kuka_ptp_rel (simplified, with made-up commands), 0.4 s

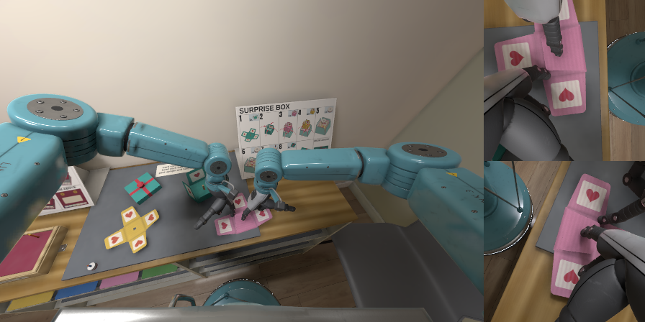R joints 81 23 -98 103 73 -80 0, 378 -97 64, -13 -60 -79, 6 79 -61, 96, tips 17 -31 114, 27 144 96, 5 41 64. L joints 98 16 -119 98 99 -69 39, 343 91 79, -66 44 -62, -45 43 78, 96, tips 17 31 114, 26 -139 101, 6 -40 64. Torso joints 244. Base. Head 0 50. Camera 170 0 593, 64 0 -77, 0 -100 0

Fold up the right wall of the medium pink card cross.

R: PTP_REL {A1 1.77, A2 2.66, A3 1.35, A4 8.03, A5 1.24, A6 -2.99, A7 4.57}
R: GRIP(95.5)
R: SET_index({index_x 0.7, index_y -1.1, index_z 1.1})
L: PTP_REL {A1 -0.02, A2 -0.04, A3 0.00, A4 -0.06, A5 0.02, A6 -0.01, A7 -0.02}
L: GRIP(95.5)
L: SET_index({index_x 2.0, index_y -0.4, index_z -0.6})
